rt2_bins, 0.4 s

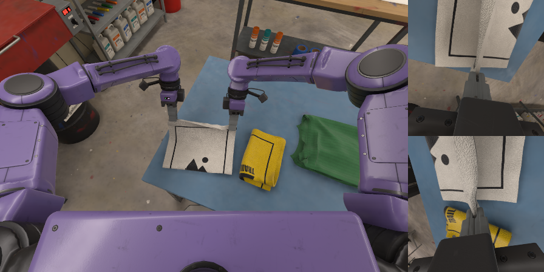R 459 -109 937, -47 4 -88, 88 -7 -47, 4. L 488 118 958, -38 3 -92, -92 8 39, 3. Base. Head 0 63. Camera 114 0 1536, 45 0 -89, 0 -100 0

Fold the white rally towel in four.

0 129 127 128 128 128 128 251 130 128 127 128 128 128 253 128 128 128 128 128
